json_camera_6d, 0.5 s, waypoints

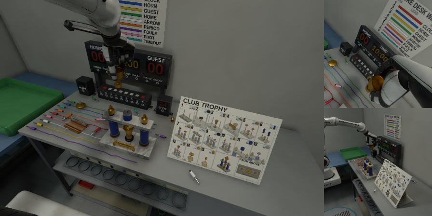R -204 -161 673, -9 77 64, 5 -64 77, 49, tips 21 31 177, 34 101 178, 8 100 178, -14 60 80, -31 59 72. Base. Camera 634, 8 -78 -62
{"arm": {"position": [-0.204, -0.161, 0.673], "rotation": [-0.995, -0.098, -0.022, 0.046, -0.635, 0.771], "gripper": 0.049, "thumb": [0.021, 0.031, 0.177], "index": [0.034, 0.101, 0.178], "middle": [0.008, 0.100, 0.178], "ring": [-0.014, 0.060, 0.080], "little": [-0.031, 0.059, 0.072]}, "base": [0.000, 0.000, 0.000]}

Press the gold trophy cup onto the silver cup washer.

{"arm": {"position": [-0.152, -0.111, 0.580], "rotation": [-0.975, -0.196, 0.107, 0.206, -0.600, 0.773], "gripper": 0.034, "thumb": [0.023, 0.068, 0.166], "index": [0.031, 0.081, 0.173], "middle": [0.008, 0.082, 0.172], "ring": [-0.014, 0.060, 0.079], "little": [-0.030, 0.059, 0.073]}, "base": [0.000, 0.000, 0.000]}
